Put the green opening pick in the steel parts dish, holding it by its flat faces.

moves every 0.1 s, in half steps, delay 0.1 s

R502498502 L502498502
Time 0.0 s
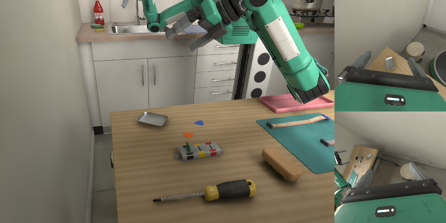C528 R459515560474561425432543559110e484551661 L509532417426561529560541569110e612563424

L500494496502494500500
L495488486504482502500
L493484478506474502500
L490484475506468502500
L490484475506464502500
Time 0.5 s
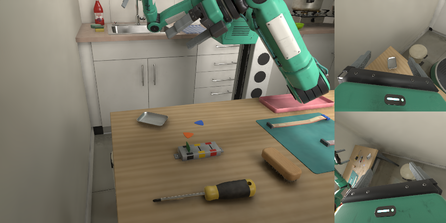C528 R459515560474561425432543559110e484551660 L508530413422560520549538578110e612563424

L492486474508464503500
L494488474508464503500
L494492474508464501500
L494494476508466501500
L494496474508466503500
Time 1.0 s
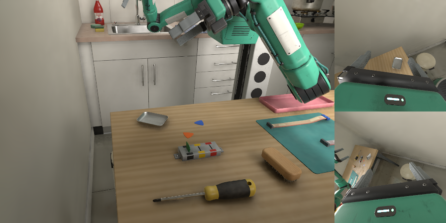C528 R459515560474561425432543559110e484551660 L505527405418558496518532593110e612563423

L496498476506464504500
L499500478506464502500
L499502478508464501500
L499504478508466501494
L501506480508466501500
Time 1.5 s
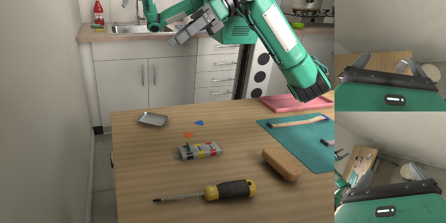C528 R459515560474561425432543559110e484551660 L504528398423557473485525596110e611562423

L501510482508464501495
L503512484506464502500
L503512486506464504495
L503512486508464503500
L505512488508466501495
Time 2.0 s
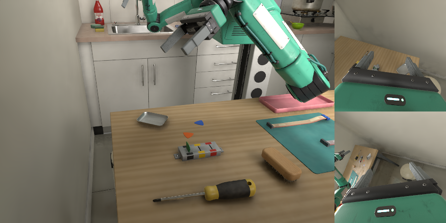C528 R459515560474561425432543559110e484551660 L504532393434559452453517586095e610561422

L505514488508466501500
L505514490508464501494
L507516490508464501500
L507516492508466501495
L507516492508466501500e487476483
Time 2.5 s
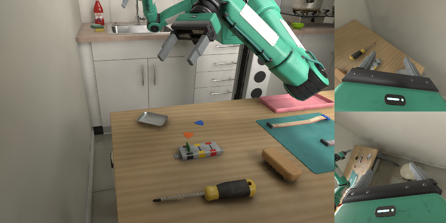C528 R459515560474561425432543559110e484551660 L505537389452562438426510567079e606558419

L508516494508464501495e496454474
L508516494508464501500e502436468
L508516494508466501494e504424466
L510518495508466501500e498420468
L510518495508464501494e492424470
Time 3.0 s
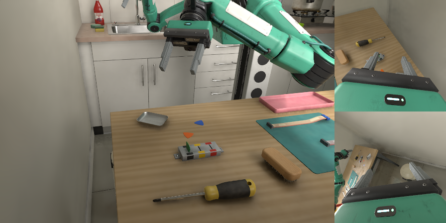C528 R459515560474561425432543559110e484551660 L507542386474567430408505539068e605545412

L508518497508464503500e484428475
L508520497508466503493e481430479
L510520497508466501500e479434481
L510522497510464501492e475442484
L508524497508464501500
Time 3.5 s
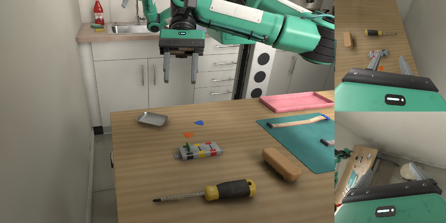C528 R459515560474561425432543559110e484551660 L509549385497572430400501506047e601526406

L508526497508466501487
L510530497508470503500
R502498504 L510536497506476502491
L510546493504486500500
L507556492
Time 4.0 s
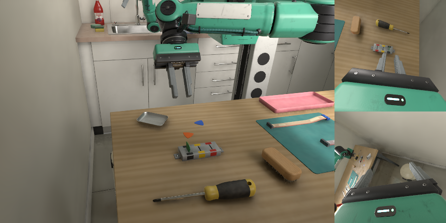C528 R459515560474561425432543559110e484551660 L511558383515576437403500478025e595513403

L507550492
L506532494
L504516500
L502502502
hold
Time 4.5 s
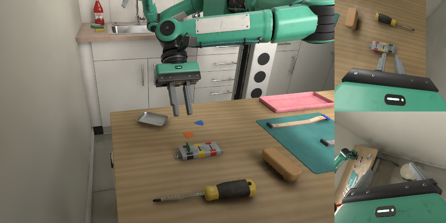C528 R459515560474561425432543559110e484551661 L512569381515576437403500477025e595512403

hold
hold
hold
L504494504
L506494504
hold
